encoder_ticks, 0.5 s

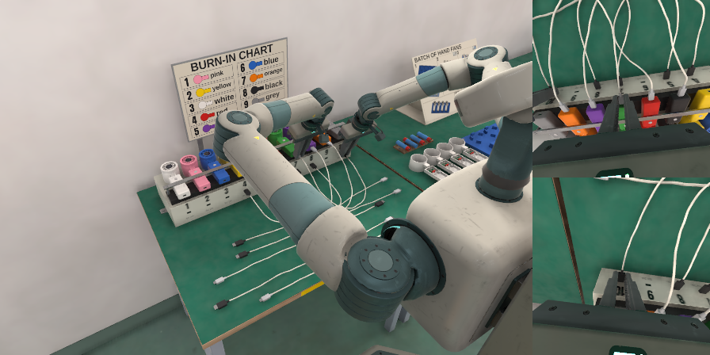R joints 105 39 -123 101 -106 54 -112, 716 -250 854, 39 1 -92, -1 100 0, 16. L joints 100 9 -102 87 -103 75 -99, 715 -41 929, 39 0 -92, 0 100 0, 12. Torso joints 644. Base. Camera -161 535 1657, 70 -35 -62, -49 -87 -5
3242,2495,650,3195,842,2663,775,16,3182,2149,883,3032,872,2902,923,12,644,0,0,2048

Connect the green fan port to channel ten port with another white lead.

3252,2497,653,3197,855,2670,766,29,3189,2148,889,3028,885,2911,920,25,644,0,0,2048
